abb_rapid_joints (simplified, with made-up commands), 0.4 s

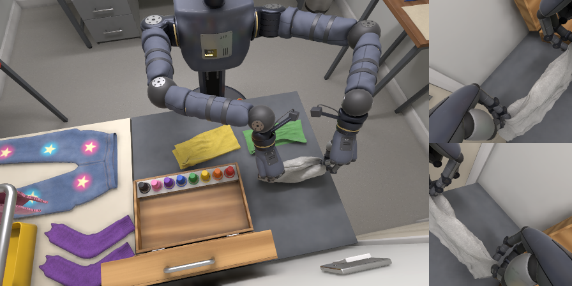R joints 99 0 -84 61 72 -76 46, 641 95 123, -6 -2 -100, 96 28 -7, 0, tips 17 38 122, 22 57 124, 3 46 124, -10 43 56, -22 42 51. L joints 111 52 -102 86 89 -65 24, 632 290 123, -7 1 -100, -98 20 7, 0, tips 12 -50 122, 25 -53 126, 5 -62 123, -10 -43 56, -22 -42 51. Torso joints 517. Base. Camera 855 -103 863, -41 5 -91, 14 99 -1
T_ROB_R: MoveAbsJ [99.2,-0.2,-84.2,60.7,71.5,-76.1,46.0], v10, fine, tool0;
T_ROB_R: g_MoveTo 0.0;
T_ROB_R: Set_thumb [17.4,38.4,122.5];
T_ROB_R: Set_index [22.5,56.7,123.6];
T_ROB_R: Set_middle [2.6,46.2,124.1];
T_ROB_R: Set_ring [-10.1,42.7,55.8];
T_ROB_R: Set_little [-21.9,42.1,51.1];
T_ROB_L: MoveAbsJ [110.6,52.1,-101.9,85.7,89.4,-64.8,23.8], v10, fine, tool0;
T_ROB_L: g_MoveTo 0.0;
T_ROB_L: Set_thumb [12.3,-50.0,121.7];
T_ROB_L: Set_index [24.7,-52.8,126.0];
T_ROB_L: Set_middle [5.4,-62.5,123.5];
T_ROB_L: Set_ring [-10.1,-42.7,55.9];
T_ROB_L: Set_little [-22.0,-42.0,50.7];
Set_torso [517.0];
Set_base [0.0,0.0,0.0];

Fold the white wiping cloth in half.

T_ROB_R: MoveAbsJ [97.7,-1.5,-84.2,56.0,69.9,-72.5,43.4], v80, fine, tool0;
T_ROB_R: Set_thumb [17.6,52.9,116.9];
T_ROB_R: Set_index [22.3,52.2,122.2];
T_ROB_R: Set_middle [5.2,37.9,119.2];
T_ROB_R: Set_ring [-10.2,43.0,55.4];
T_ROB_R: Set_little [-21.3,41.4,51.4];
T_ROB_L: MoveAbsJ [108.2,50.2,-101.3,81.8,88.4,-61.5,22.2], v80, fine, tool0;
T_ROB_L: Set_thumb [18.1,-67.4,113.5];
T_ROB_L: Set_index [20.0,-38.7,120.1];
T_ROB_L: Set_middle [5.3,-55.4,120.5];
T_ROB_L: Set_ring [-10.6,-42.2,56.5];
T_ROB_L: Set_little [-21.4,-41.3,51.1];
